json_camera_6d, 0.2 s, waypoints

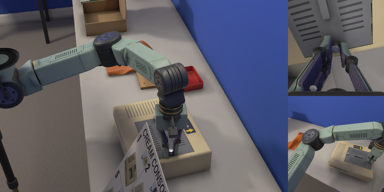R 78 152 1172, 4 80 60, 100 -5 0, 13. Camera 1706, -4 -80 -60
{"arm": {"position": [0.078, 0.152, 1.172], "rotation": [-0.025, -0.596, 0.803, 0.999, -0.048, -0.004], "gripper": 0.013}}

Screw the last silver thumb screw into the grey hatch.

{"arm": {"position": [0.078, 0.152, 1.172], "rotation": [-0.052, -0.594, 0.803, 0.998, -0.064, 0.017], "gripper": 0.024}}
